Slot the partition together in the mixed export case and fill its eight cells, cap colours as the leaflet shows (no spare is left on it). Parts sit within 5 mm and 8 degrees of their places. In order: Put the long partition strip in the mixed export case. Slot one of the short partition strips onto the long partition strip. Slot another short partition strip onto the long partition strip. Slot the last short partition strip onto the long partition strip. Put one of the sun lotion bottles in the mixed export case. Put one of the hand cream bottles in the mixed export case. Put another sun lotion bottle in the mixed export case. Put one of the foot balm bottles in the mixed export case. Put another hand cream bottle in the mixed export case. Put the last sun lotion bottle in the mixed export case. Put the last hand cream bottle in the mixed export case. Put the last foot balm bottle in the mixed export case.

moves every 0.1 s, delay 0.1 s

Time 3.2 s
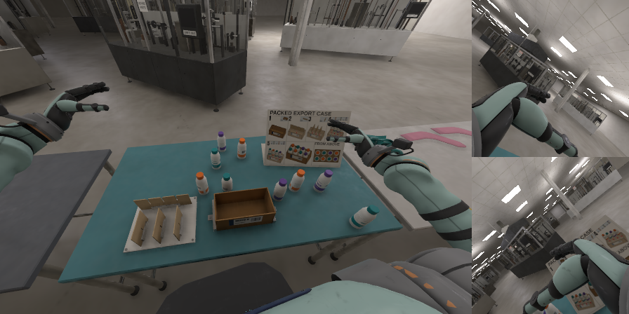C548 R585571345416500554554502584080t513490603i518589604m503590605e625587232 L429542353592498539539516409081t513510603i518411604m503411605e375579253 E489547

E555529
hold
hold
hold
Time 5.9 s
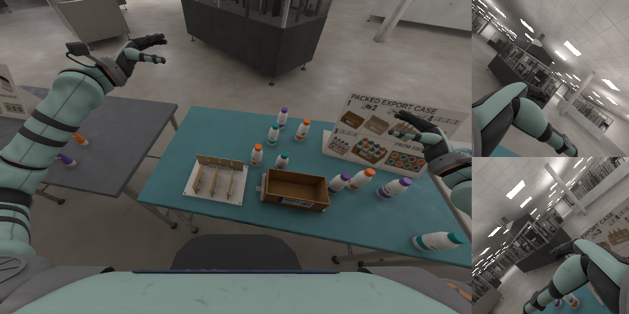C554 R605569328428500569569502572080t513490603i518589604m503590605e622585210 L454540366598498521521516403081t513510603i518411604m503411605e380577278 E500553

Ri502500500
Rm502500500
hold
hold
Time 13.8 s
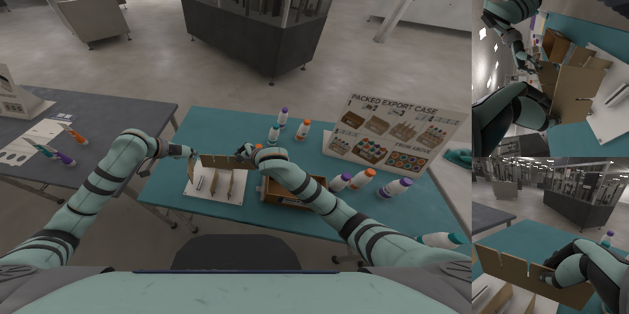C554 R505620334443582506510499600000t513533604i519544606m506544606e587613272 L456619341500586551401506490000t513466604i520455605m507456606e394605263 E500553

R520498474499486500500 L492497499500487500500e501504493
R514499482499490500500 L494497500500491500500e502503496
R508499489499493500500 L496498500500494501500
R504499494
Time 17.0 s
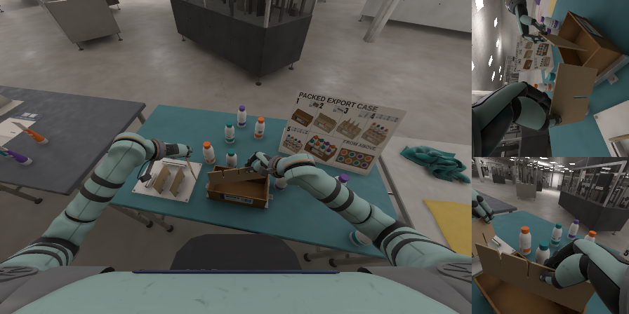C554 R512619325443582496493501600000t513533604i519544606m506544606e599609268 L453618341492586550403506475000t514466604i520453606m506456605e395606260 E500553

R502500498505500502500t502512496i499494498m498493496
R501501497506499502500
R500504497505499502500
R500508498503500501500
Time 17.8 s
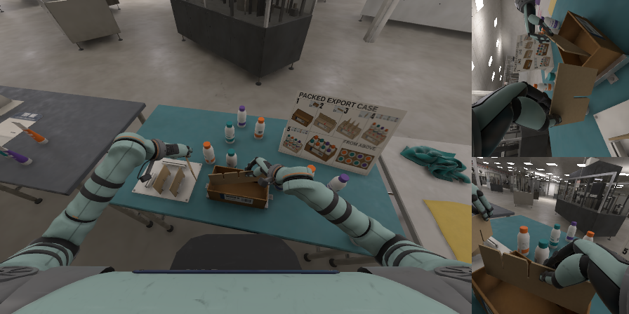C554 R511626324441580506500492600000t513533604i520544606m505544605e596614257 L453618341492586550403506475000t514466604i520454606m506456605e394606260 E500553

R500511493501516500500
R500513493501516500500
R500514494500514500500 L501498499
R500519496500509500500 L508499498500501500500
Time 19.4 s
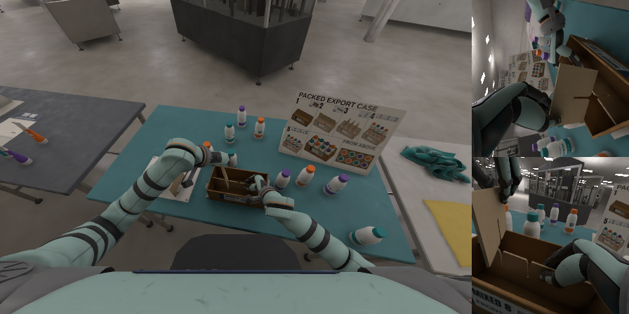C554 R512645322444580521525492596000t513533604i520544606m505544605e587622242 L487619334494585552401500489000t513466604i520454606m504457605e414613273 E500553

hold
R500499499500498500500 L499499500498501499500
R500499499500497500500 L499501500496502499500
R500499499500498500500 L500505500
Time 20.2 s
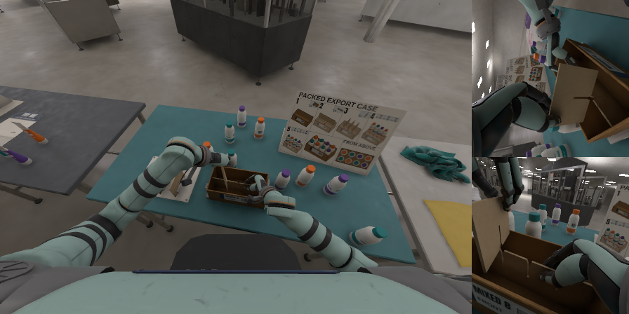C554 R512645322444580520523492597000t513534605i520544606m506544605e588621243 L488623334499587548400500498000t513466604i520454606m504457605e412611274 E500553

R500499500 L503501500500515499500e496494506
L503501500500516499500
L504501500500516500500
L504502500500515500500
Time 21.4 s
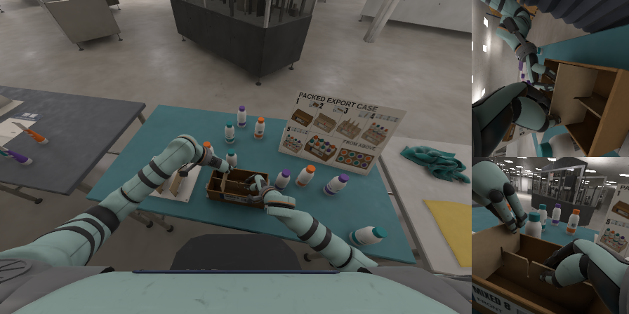C554 R512645322444580520523492597000t513534605i520545606m506544605e588621243 L491632334519588544408501539000t513466604i520454606m504457605e411609278 E500553

hold
L501502499
R500499499 L502507499501501500500t498488496i499505498m500507496
L501510498
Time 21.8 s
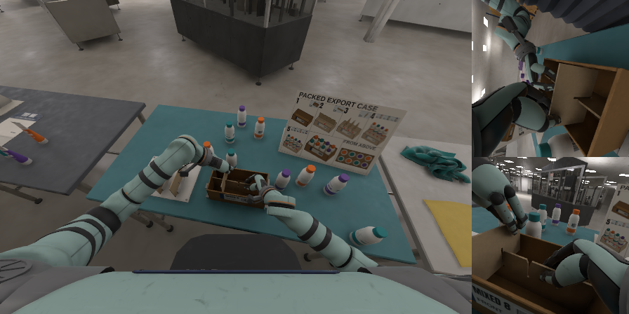C554 R512645322444580520523492597000t513534605i520545606m506544605e588621243 L491634334520587545408501539000t513466604i520454606m505456605e412610277 E500553

L500512498
L500515499
L500517500
L500515499
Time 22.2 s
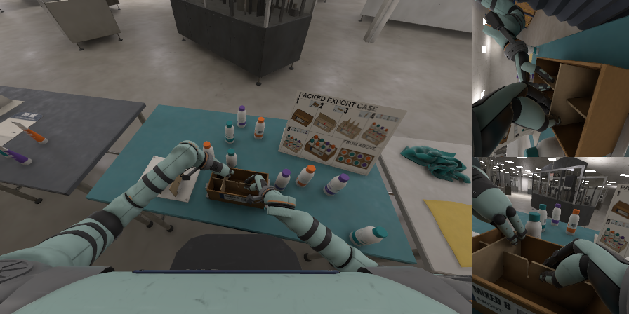C554 R512645322444580520523492597000t513534605i520545606m506544605e588621243 L491641334520587545408501540000t512466604i520454605m505456605e414612274 E500553

L500510499
L500504499
L500500499
hold
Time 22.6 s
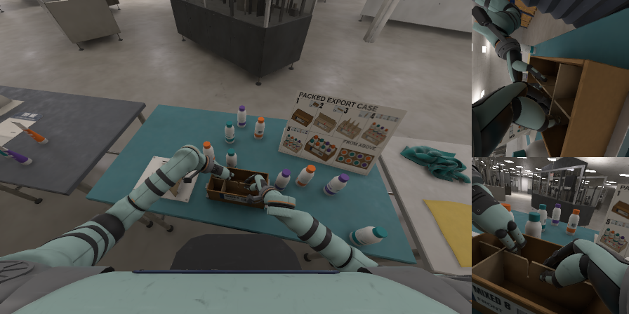C554 R512645322444580520523492597000t513534605i520544606m506544605e588621243 L491644334520587545408501540000t512466604i520454605m505456605e414613273 E500553

hold
Rt500506498i500496499m500497499 Lt500494498i500502499m500504498
Rt499500500i500499500m500499500 Lt500499500i500501500m500501500
Rt500499500i500501500m500501500 Lt500501500i500499500m500499500
Rt500498500i500502500m500502500 Lt500502500i500498500m500498500
Rt500498500i500503500m500503500 Lt500502500i500497500m500497500
Rt500498500i500503500m500503500 Lt500503500i500497500m500497500
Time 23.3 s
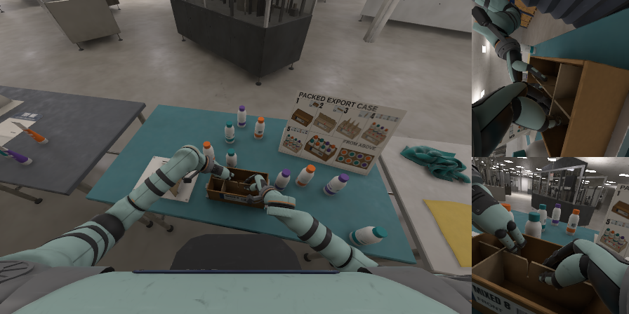C554 R512645322444580520523492597001t513531605i520546606m506546606e588621243 L491644334520587545408500540002t513468605i520453605m505455605e414613273 E500553

Rt500492500i499508500m500508500 Lt500508500i500492500m500491500
Ri500508499m500508499 Li500494500
hold
hold
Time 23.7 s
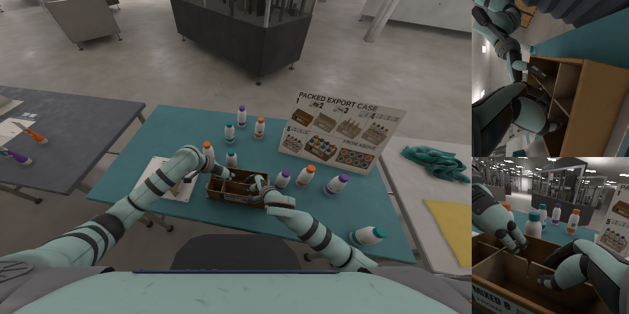C554 R512645322444580520523492597014t513526605i520552606m506552606e588621243 L491644334520587545408500540014t512474605i520446605m505448605e414613273 E500553

R500498499i500501500 L500498499m500499500
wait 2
R500498499 L500498499
R500493499 L500493499
R500484499 L500486499
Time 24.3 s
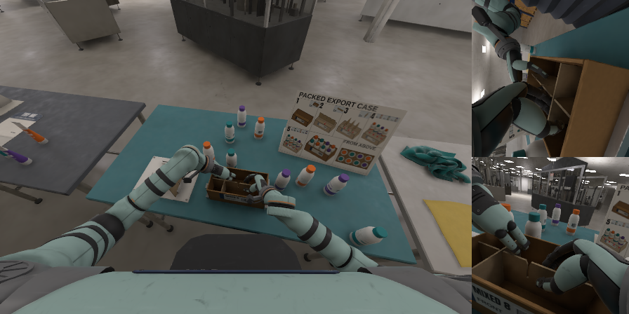C554 R512645322444580520523492597019t513523605i520555605m506555605e588621243 L491644334520587545408501540019t512476605i520445605m505445605e414612274 E500553

R501472499t500495499i500505500m499505500 L497477499e495495504
R503460500t500490499i500511500m499511500 L491469499500499500500
R514459503500502500500t500488500i500512500m500512500e503497510 L479473499500498499500
R531468509499506500500e513494506 L463487499500497499500
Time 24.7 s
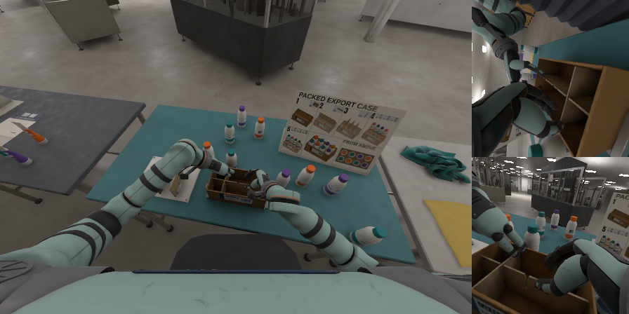C554 R513631323444580520523492597031t513518604i520562605m505562605e588621246 L488634334519587545408501539019t512476605i520445605m505445605e409609275 E500553

R543477512498509500500e519491502 L453497499500497499500
R547481513499509500500e522489499 L450500499500497499500
R548482513499509500500e523488499 L450500498500497499500
R549483513499510500500e522488500 L451500499500497499500
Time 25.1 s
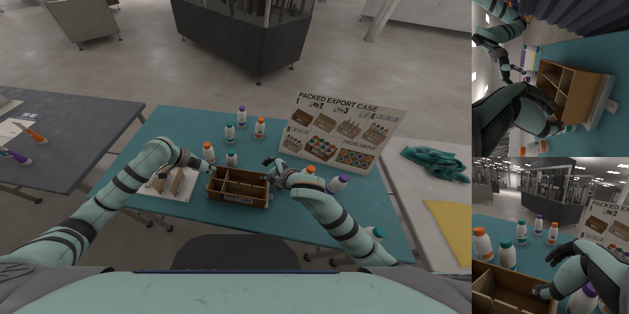C554 R532622328446580525535494594044t513511605i520568605m506568605e598616246 L468632334519587546406502534019t512476605i520445605m505445605e396605265 E500553

R549483514499510500500e522487501 L451500499499496499500
R548482514498509500500e521485501 L450500499500496499500
R548482514499509500500e520484501 L450500499500497499500
R548482514499510500500e520484501 L451500499500497499500
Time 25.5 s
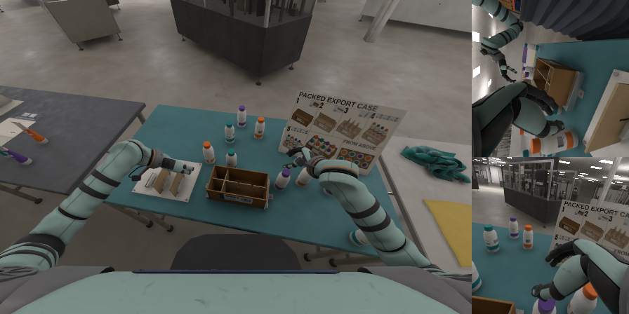C554 R553614335449581530547497588044t513511605i520568605m506568605e608609247 L446633334519586547404505529019t512476605i520445605m505445605e386601256 E500553

R548483513499510500500 L453500499500496499500
R548482513499510499500 L457499499500497500500
R546483513499509499500 L465500499500498500500
R543484513499508500500 L477500500500498500500
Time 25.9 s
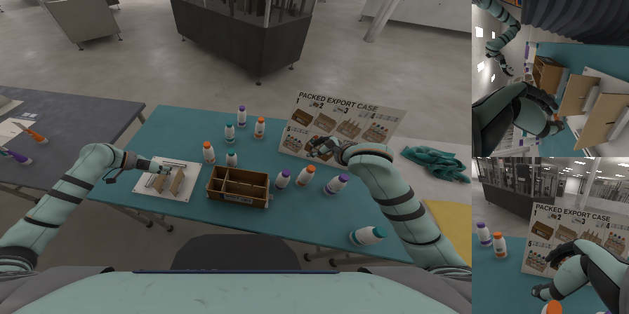C554 R575607341454581536560499580044t513511605i520568605m506568605e615602248 L426633334518586548403506525019t512476605i520445605m505445605e381596251 E500553

R536486510499507500500 L488499500
R525490506499505500500 L496498499
R513494503500503500500
R505497500 L500499499
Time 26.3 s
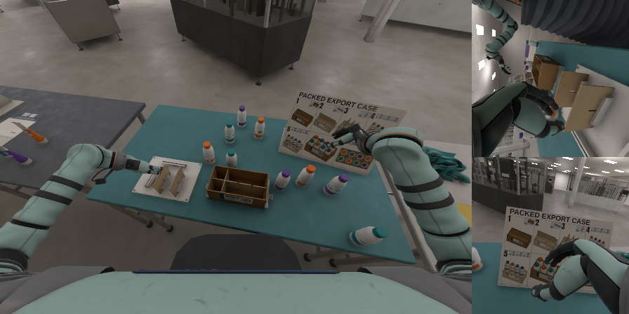C554 R587603345457582538566500575044t513511605i520568605m506568605e619598248 L421633334517586548403506524019t512476605i520445605m505445605e381596250 E500553

hold
hold
hold
L502505503
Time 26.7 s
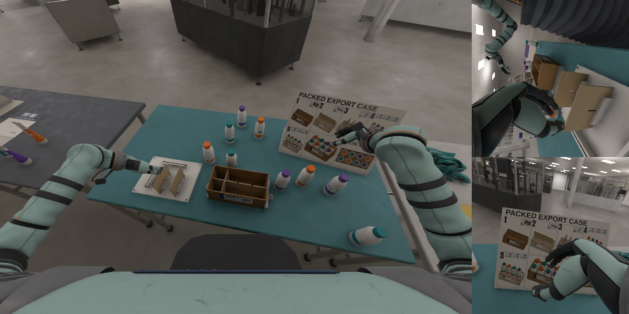C554 R589602345457582538567500574044t513511605i520568605m506568605e619598248 L421633334517586548403506524019t512476605i520445605m505445605e381596250 E500553

L503511507
L504515510
L504517511t500496500i500503500m500503500
L504515508t500494500i500506500m500505500
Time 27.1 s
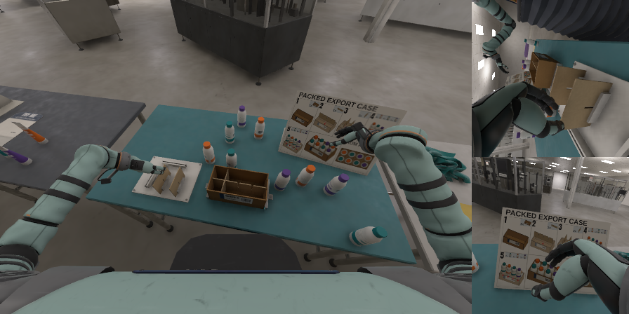C554 R589602345457582538567500574044t513511605i520568605m506568605e619598248 L422639338517586548403506524019t512476605i520445605m505445605e385599255 E500553

L503510506m500505500
L502505502t500494500i500506500m500505500
Lt500495500i500506500m500505500
Lt500495500i500506500m500505500
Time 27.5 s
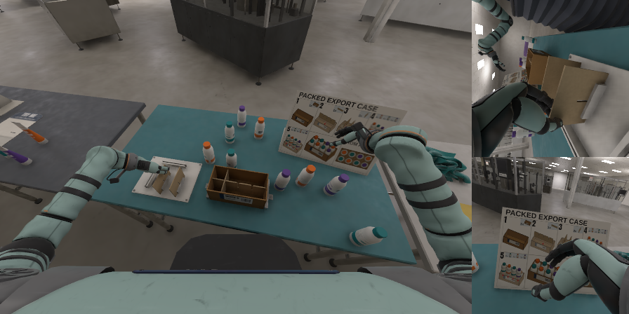C554 R589602345457582538567500574044t513511605i520568605m506568605e619598248 L424644340517586548403506524006t513470605i521451606m505451605e387601256 E500553

Lt500494500i499506500m500505500
Lt500497499i499503499m500502499
Lt501494497i499503498m500502498
Lt501489495i498505497m500504497
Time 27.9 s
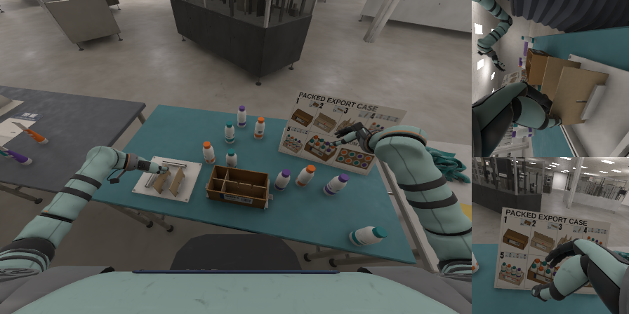C554 R589602345457582538567500574044t513511605i520568605m506568605e619598248 L424644340517586548403506524000t512468605i520455606m505455606e387601256 E500553

Lt502487494i498506497
Lt501488496
L500498499m499505498
L500497499
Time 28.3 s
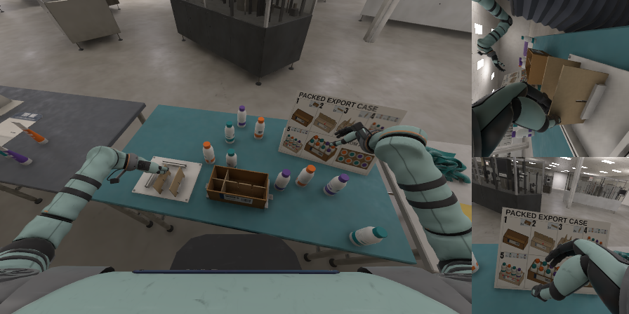C554 R589602345457582538567500574044t513511605i520568605m506568605e619598248 L424644340517586548403506524000t513466604i520455605m506455605e387601256 E500553

L500489499
L500480499
L499472499
L500465499
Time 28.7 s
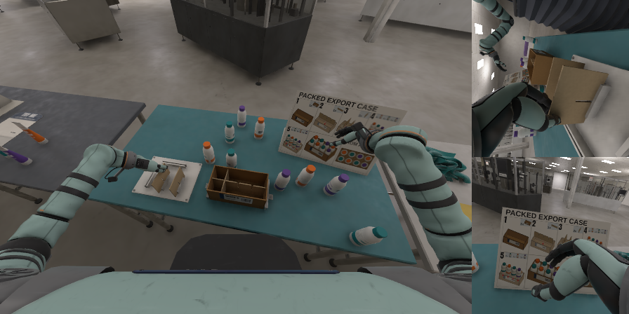C554 R589602345457582538567500574044t513511605i520568605m506568605e619598248 L424638340517586548403506524000t512466604i520455605m505455605e384597256 E500553

L502457499e489484503
L506453499500499500500
L520460497500496500500
L535471495500494500500
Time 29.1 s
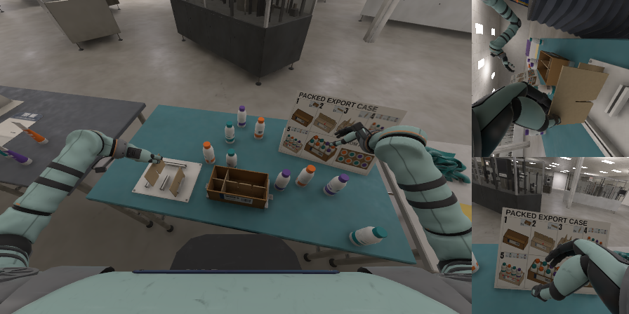C554 R589603345457582538567500574044t513511605i520568605m506568605e619598248 L426620340515586548403505522000t512466604i520455605m505455605e379591258 E500553

L545483494500492499500
L550493493500491499500
L552497493500491499500e515515512
L552497493500492499500e519518516
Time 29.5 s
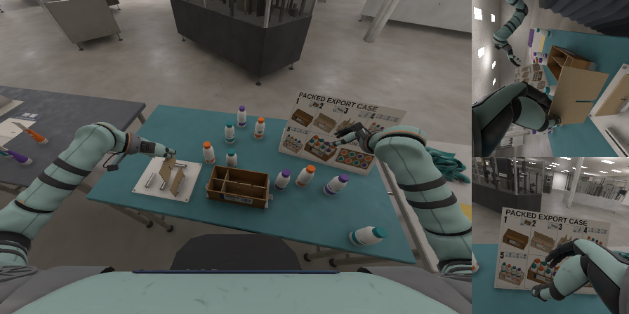C554 R589603345457582538567500574044t513511605i520568605m506568605e619598248 L445615338509587549401505509000t512466604i520455605m505455605e383594262 E500553

L552497493500492499500e523518518
L551498493500491500500e527519520
L551497493501491500500e532519521
L551497493501491499500e537520521
